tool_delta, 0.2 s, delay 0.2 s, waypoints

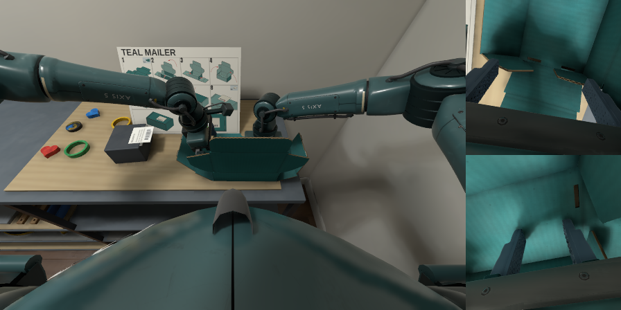R 91 485 346, 0 99 -15, 100 0 -2, 50. L -65 413 353, 21 97 14, 1 15 -99, 110. Base. Head 0 52. Camera 510, 0 79 62, 100 0 0

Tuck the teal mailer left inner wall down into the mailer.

R502500513501499500500 L496482513503500500500 B500500500 E499499
